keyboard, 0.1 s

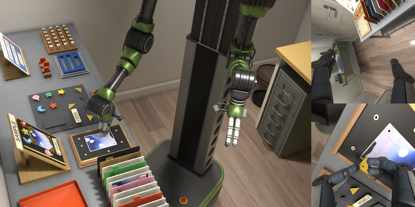R -121 1409 1335, 2 100 6, -38 7 -92, 15, tips 0 -16 129, 12 16 130, -12 16 130. L 352 1094 997, -16 65 -74, 13 76 64, 126, tips 0 75 145, 12 -74 147, -12 -74 147. Base. Camera 1434, 5 68 73, 100 -8 0

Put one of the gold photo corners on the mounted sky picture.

R> d1 f1 s1 x15
